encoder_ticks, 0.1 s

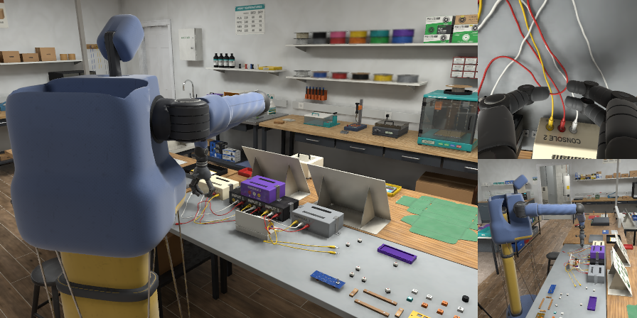R joints 89 18 -118 86 -62 1 92, 801 -44 68, 0 1 -100, 40 92 1, 26, tips 0 -24 159, 15 24 160, -15 24 160. Torso joints 906. Base. Camera -1071 -642 890, 93 19 -30, 20 -98 -1
3065,2254,709,3028,1346,2057,3094,26,0,-24,159,15,24,160,-15,24,160,906,0,0,2048

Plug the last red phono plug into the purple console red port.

3099,2256,701,3072,1338,2067,3057,19,0,-22,159,15,19,160,-15,19,160,904,0,0,2048
